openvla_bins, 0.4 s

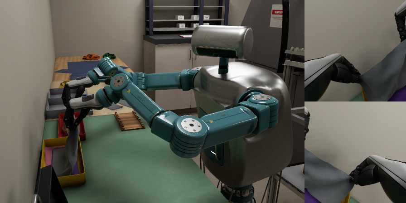R -333 19 1199, -30 95 3, -89 -27 -36, 0, tips 15 43 125, 25 49 125, 4 48 126. L -269 82 1013, -40 85 34, 89 28 35, 0, tips 12 -42 126, 21 -49 125, 4 -49 126. Base. Camera 589, 0 -95 -31

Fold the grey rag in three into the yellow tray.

118 136 128 128 128 128 0 128 128 128 128 128 128 128 128 128 117 138 127 128 128 128 0 128 128 128 128 128 128 128 128 128 128 128 128
